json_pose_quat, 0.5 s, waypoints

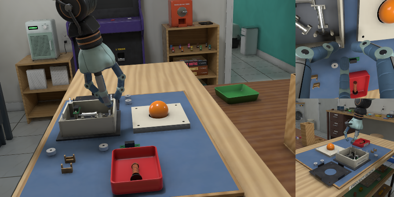R 519 -26 110, 19 12 -98, 85 -52 10, 25, tips 0 -20 146, 18 11 146, -18 10 146. Base. Camera 583 -799 388, 4 94 -35, 100 -7 -6
{"arm": {"position": [0.519, -0.026, 0.110], "rotation": [0.003, -0.864, -0.490, -0.112], "gripper": 0.025, "thumb": [0.000, -0.020, 0.146], "index": [0.018, 0.011, 0.146], "middle": [-0.018, 0.010, 0.146]}, "base": [0.000, 0.000, 0.000]}

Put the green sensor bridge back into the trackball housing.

{"arm": {"position": [0.554, -0.099, 0.100], "rotation": [-0.056, -0.527, -0.846, -0.062], "gripper": 0.026, "thumb": [0.000, -0.021, 0.147]}, "base": [0.000, 0.001, 0.000]}
